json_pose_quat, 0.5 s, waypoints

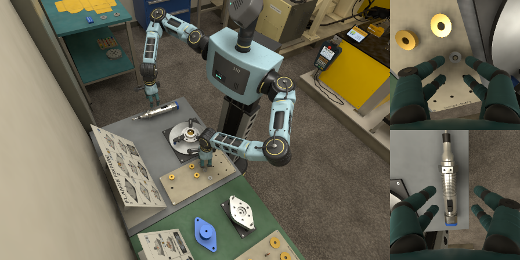R 317 -349 101, 0 0 -100, -36 -93 0, 59, tips 19 -38 131, 19 38 131, -19 37 131, -19 -38 131. L 363 107 25, -1 0 -100, -62 -78 0, 31, tips 18 24 130, 19 -24 131, -19 -24 131, -19 23 131. Base. Camera 845 428 1079, -45 -38 -81, -69 72 5
{"right": {"position": [0.317, -0.349, 0.101], "rotation": [0.001, 0.983, -0.182, 0.000], "gripper": 0.059, "thumb": [0.019, -0.038, 0.131], "index": [0.019, 0.038, 0.131], "middle": [-0.019, 0.037, 0.131], "ring": [-0.019, -0.038, 0.131]}, "left": {"position": [0.363, 0.107, 0.025], "rotation": [0.000, -0.944, 0.331, 0.003], "gripper": 0.031, "thumb": [0.018, 0.024, 0.130], "index": [0.019, -0.024, 0.131], "middle": [-0.019, -0.024, 0.131], "ring": [-0.019, 0.023, 0.131]}, "base": [0.000, 0.000, 0.000]}

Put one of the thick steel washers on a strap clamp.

{"right": {"thumb": [0.018, -0.038, 0.131], "middle": [-0.019, 0.038, 0.131]}, "left": {"position": [0.363, 0.106, 0.015], "rotation": [0.001, -0.944, 0.331, -0.001], "thumb": [0.018, 0.024, 0.131], "index": [0.019, -0.023, 0.131], "middle": [-0.019, -0.023, 0.131]}}
